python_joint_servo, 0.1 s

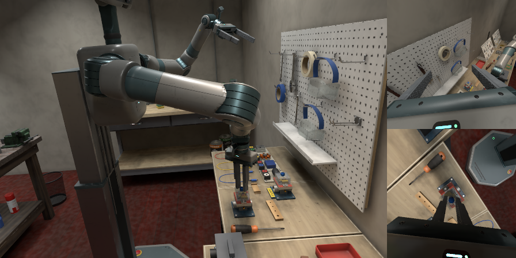R joints 80 25 -117 104 -109 62 -139, 518 -102 114, 0 0 -100, -71 71 0, 26. L joints 65 63 -22 112 -84 73 0, 624 314 693, 63 -63 -46, -71 -71 0, 128. Torso joints 863. Base. Camera 364 -1041 700, -3 95 -32, 100 0 -9
right.servo_j([1.389, 0.432, -2.050, 1.810, -1.904, 1.087, -2.422])
right.gripper.move(0.026)
left.servo_j([1.137, 1.094, -0.384, 1.954, -1.459, 1.281, 0.004])
left.gripper.move(0.128)
torso.move(0.863)
base.move(0.000, 0.000, 0.000)

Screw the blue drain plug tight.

right.servo_j([1.383, 0.435, -2.042, 1.810, -1.906, 1.094, -2.364])
right.gripper.move(0.000)
